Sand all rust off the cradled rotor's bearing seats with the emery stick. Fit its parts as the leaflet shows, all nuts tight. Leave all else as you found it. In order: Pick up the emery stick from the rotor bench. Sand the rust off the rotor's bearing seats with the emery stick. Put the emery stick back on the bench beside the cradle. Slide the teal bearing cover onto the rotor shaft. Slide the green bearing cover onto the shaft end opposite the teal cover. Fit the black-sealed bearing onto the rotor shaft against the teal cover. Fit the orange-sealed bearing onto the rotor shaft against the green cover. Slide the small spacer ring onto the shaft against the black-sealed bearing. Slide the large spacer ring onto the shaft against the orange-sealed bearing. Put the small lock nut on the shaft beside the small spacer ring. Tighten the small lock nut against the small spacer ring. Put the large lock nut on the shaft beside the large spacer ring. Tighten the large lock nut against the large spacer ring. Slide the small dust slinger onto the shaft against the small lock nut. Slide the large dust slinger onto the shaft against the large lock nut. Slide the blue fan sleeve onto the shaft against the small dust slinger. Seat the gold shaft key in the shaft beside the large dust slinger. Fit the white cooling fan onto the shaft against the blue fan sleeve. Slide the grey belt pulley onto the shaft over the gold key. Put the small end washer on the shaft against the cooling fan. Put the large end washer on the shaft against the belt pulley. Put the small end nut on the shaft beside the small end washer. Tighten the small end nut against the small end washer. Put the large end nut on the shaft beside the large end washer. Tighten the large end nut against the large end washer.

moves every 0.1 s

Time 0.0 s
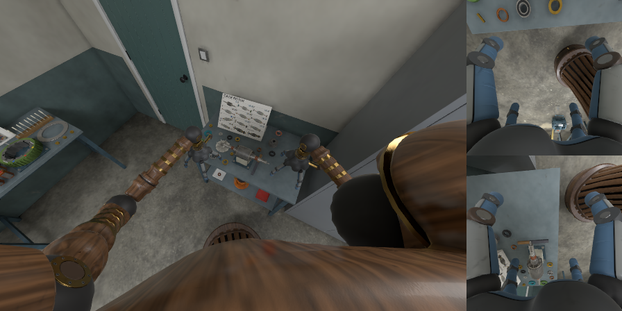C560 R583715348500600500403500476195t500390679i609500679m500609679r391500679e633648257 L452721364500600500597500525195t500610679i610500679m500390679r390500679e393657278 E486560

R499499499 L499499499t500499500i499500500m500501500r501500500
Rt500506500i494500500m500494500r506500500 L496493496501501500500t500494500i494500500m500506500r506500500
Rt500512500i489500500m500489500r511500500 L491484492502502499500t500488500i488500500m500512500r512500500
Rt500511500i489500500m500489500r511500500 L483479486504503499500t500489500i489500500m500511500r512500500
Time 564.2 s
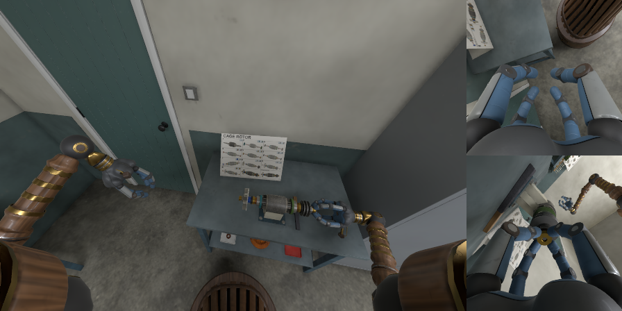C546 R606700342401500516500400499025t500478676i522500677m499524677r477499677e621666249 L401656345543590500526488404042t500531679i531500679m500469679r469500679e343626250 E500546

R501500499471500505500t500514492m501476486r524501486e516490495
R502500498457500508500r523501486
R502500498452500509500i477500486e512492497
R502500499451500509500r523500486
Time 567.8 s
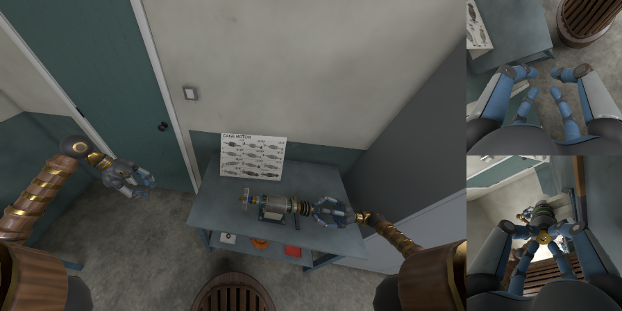C546 R606700342401500516486552416032t500474676i525499677m499525677r473498677e650639249 L401656345542591500526488404042t500531679i531500679m500469679r469500679e343626250 E500546

R500499499550500491500
R500499499550500491500t500501500e487516496
R499500499551500491500
R499500499551500491500e486516498
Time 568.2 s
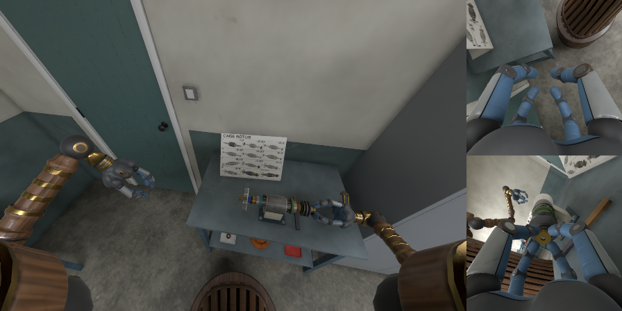C546 R606700342401500517496597476032t500474677i525499677m499526677r474498677e644647246 L401656345543591500526488404042t500531679i531500679m500469679r469500679e343626250 E500546

R499499499551500491500
R500499499551500491500e487514501
R500500499550500491500
R500500499550499491500
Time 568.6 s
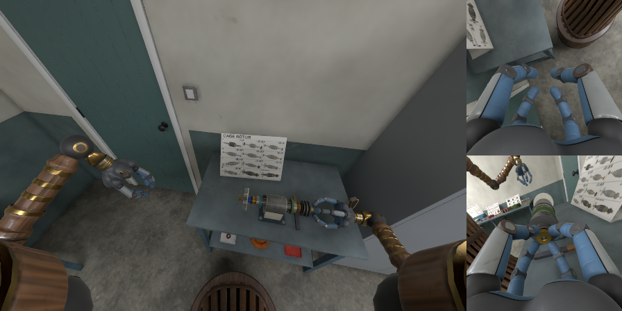C546 R606700342401500517507590543032t500474677i526499677m499526677r474498677e638653245 L401656345542591500526488404042t500531679i531500679m500469679r469500679e343626250 E500546

R499499499551499491500t500501499e488511503
R499499499550500491500
R500500499549500492500i499499499e489510503
R500500499549499492500
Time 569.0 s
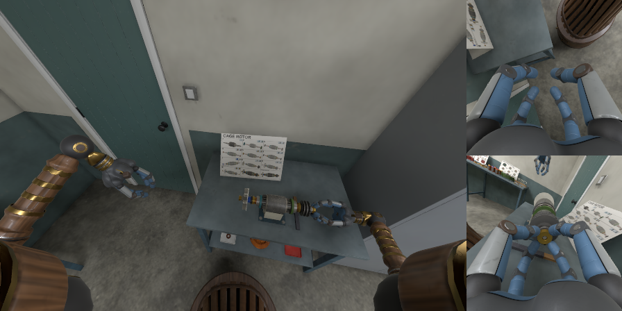C546 R606700342401500517516534593031t500475676i526500677m499526677r474498677e632658245 L401656345542591500526488404042t500531679i531500679m500469679r469500679e343626250 E500546

R499499499548500491500i498499499e490508504
R499499499548500491500
R500499499548500491500e491506504
R500500499548500492500
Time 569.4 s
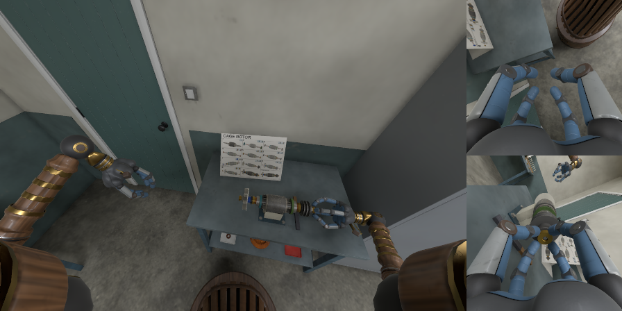C546 R606700342401500516515452587032t500475676i526499677m498526677r474498677e627662246 L401656345543591500526488404042t500531679i531500679m500469679r469500679e343626250 E500546

R500500499548500491500e492506505
R500500499548500491500t500495503i503501502m501503502r496502502
R500499499548500491500t500501503i504501502m502503502r502502502e493505504
R499499499548500491500t500507502i504501502r508501502
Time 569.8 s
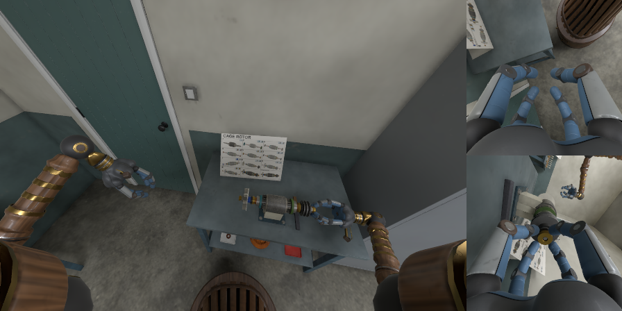C546 R606700342401500516505405532036t500472679i527499678m499528679r472500678e623664248 L401656345543591500526488404042t500531679i531500679m500469679r469500679e343626250 E500546

R500499499537500494500t500502499i496501499m501496499r504500499
R500499499517500497500t500507495i484500494m500483493r513500493
R500499499t500513491i474500487m500474487r522501486
R500500499498500500500t500517490i473500485m500472484r526501483
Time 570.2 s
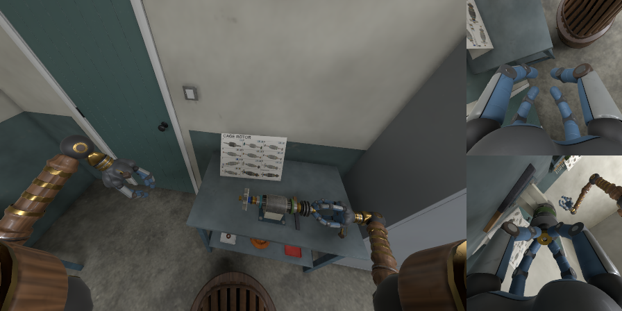C546 R606700342401500516500400498026t500478677i523500677m500524677r477499678e621666248 L401656345543591500526488404042t500531679i531500679m500469679r469500679e343626250 E500546

R500500499486500503500t500515492r526501484e513492497
R500500499468500506500e520488495
R501500499455500508500i476501486r525501485
R501500499451500508500m499474485e512492498
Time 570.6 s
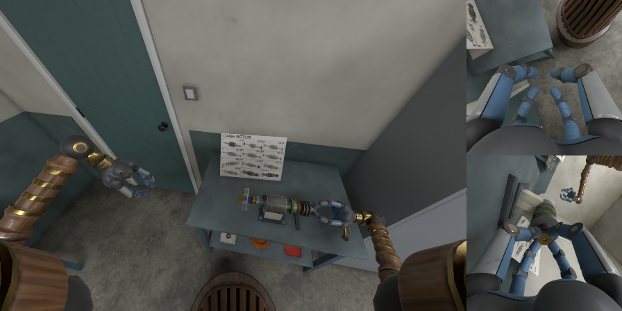C546 R606700342401499516505405530025t500479676i522499677m501523677r478499677e626662247 L401656345543590500526488404042t500531679i531500679m500469679r469500679e343626250 E500546

R500500499451500508500i475501485
R500500499451500509500e512491499
R501500499457500508500
R501500500475500504500
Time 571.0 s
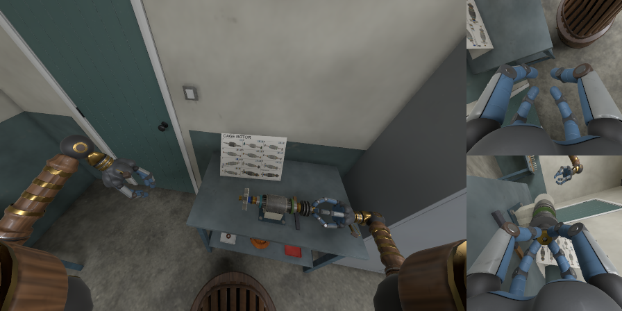C546 R606700342401499516515457589025t500479676i522500677m501523677r478499677e631659246 L401656345543590500526488404042t500531679i531500679m500469679r469500679e343626250 E500546

hold
hold
R500501499480500503500
R500501499459500507500e511491500
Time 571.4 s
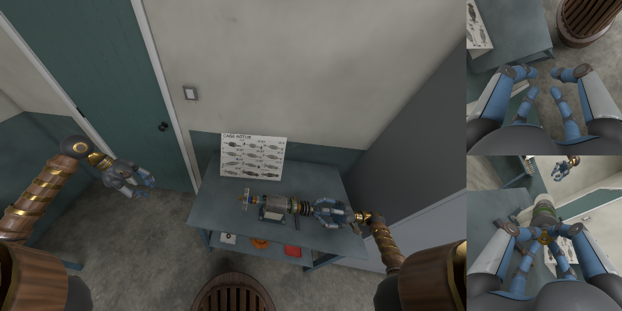C546 R606700342401500516516474595024t500479677i522499677m501523677r478499677e632658246 L401656345543590500526488404042t500531679i531500679m500469679r469500679e343626251 E500546

R501501500451500509500
R500501500449500509500e514488501
R500501499448500508500
R500501499448500508500t500515491i474502485m498474485r524500486e514486501
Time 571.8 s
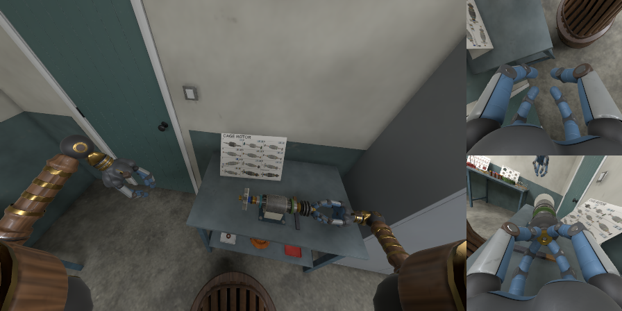C546 R606699342401499516514540591024t500479677i522499677m501523677r478499677e638653246 L401656345543590500526488404042t500531679i531500679m500469679r469500679e343626251 E500546

R500501499449500509500
R500501499449500509500e515485504
R500501499449500508500
R500501499448500508500e515484505
